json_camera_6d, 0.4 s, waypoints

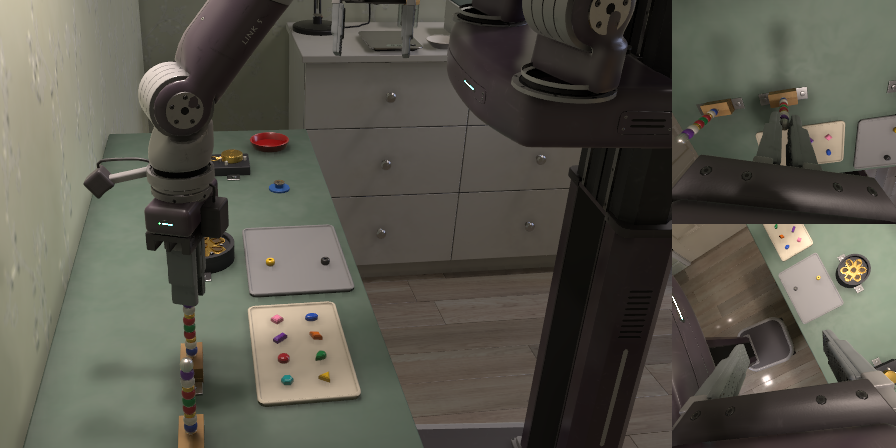R 54 -270 1165, -6 100 3, -99 -6 13, 94. L -167 74 865, -3 89 46, 18 -45 88, 12. Base. Camera 582, 3 -89 -46
{"right": {"position": [0.054, -0.270, 1.165], "rotation": [-0.127, 0.019, -0.992, -0.990, -0.061, 0.125], "gripper": 0.094}, "left": {"position": [-0.167, 0.074, 0.865], "rotation": [-0.982, -0.113, 0.149, 0.184, -0.447, 0.875], "gripper": 0.012}, "base": [0.000, 0.000, 0.000]}

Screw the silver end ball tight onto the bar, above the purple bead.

{"right": {"position": [0.054, -0.270, 1.165], "rotation": [-0.126, 0.018, -0.992, -0.990, -0.062, 0.125], "gripper": 0.094}, "left": {"position": [-0.168, 0.074, 0.864], "rotation": [-0.880, -0.241, 0.410, 0.475, -0.393, 0.787], "gripper": 0.009}, "base": [0.000, 0.000, 0.000]}
